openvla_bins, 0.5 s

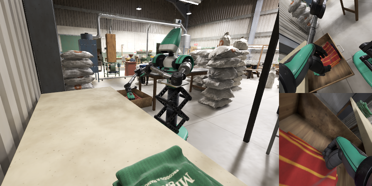R -80 128 1545, -2 96 29, 48 26 -84, 0, tips 21 44 80, 17 47 124, 6 44 75, -10 40 66, -22 38 60. L 66 -107 1508, 2 94 34, 48 28 -83, 36, tips 15 -21 124, 21 -73 125, 4 -73 125, -12 -73 121, -28 -74 109. Base. Camera 1268, 1 -96 -29

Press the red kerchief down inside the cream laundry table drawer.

122 129 126 128 128 128 0 128 128 128 128 130 129 128 128 128 128 128 128 128 128 128 128 128 128 128 128 128 97 128 128 128 128 128 128 128 128 128 128 128 128 128 128 128 128 128 128
